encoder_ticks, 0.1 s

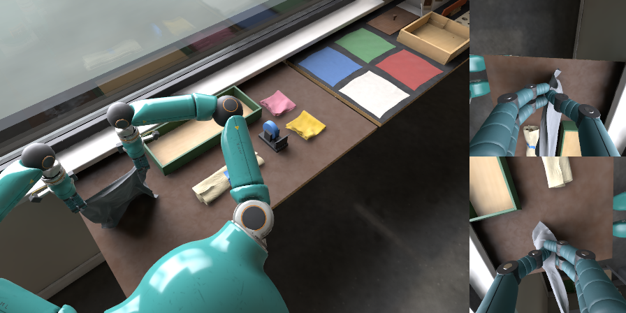R joints 132 58 -76 96 -68 98 80, 491 -97 259, 0 0 -100, -98 18 0, 0, tips 0 -4 143, 12 2 144, -12 6 146. L joints 136 64 -82 99 -65 95 65, 488 125 259, -1 -1 -100, 100 0 -1, 0, tips 0 6 143, 12 -6 145, -12 -7 146. Torso joints 376. Base. Camera -192 33 1119, 48 -36 -80, -62 -78 -2
3549,2712,1186,3145,1270,3165,2954,0,0,-4,143,12,2,144,-12,6,146,3591,2771,1111,3173,1306,3128,2793,0,0,6,143,12,-6,145,-12,-7,146,376,0,0,2048

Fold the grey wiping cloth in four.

3549,2712,1185,3145,1270,3165,2954,0,0,4,139,12,-2,142,-12,-1,142,3591,2771,1111,3173,1306,3128,2793,0,0,-2,140,12,0,142,-12,1,143,376,0,0,2048
